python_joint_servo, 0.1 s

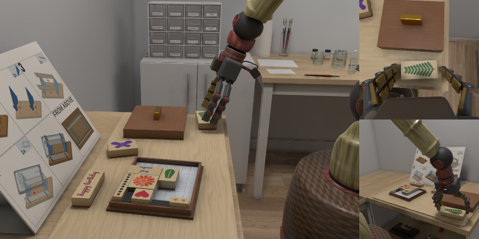R joints 44 -7 26 121 37 30 -83, 410 -249 843, 37 5 -93, 15 -99 0, 119. Torso joints 47. Camera 388 786 1216, 9 -93 -36, -99 -11 1
arm.servo_j([0.765, -0.115, 0.461, 2.116, 0.639, 0.523, -1.447])
arm.gripper.move(0.119)
torso.move(0.047)

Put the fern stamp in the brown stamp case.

arm.servo_j([0.764, -0.110, 0.476, 2.114, 0.656, 0.508, -1.467])
arm.gripper.move(0.102)
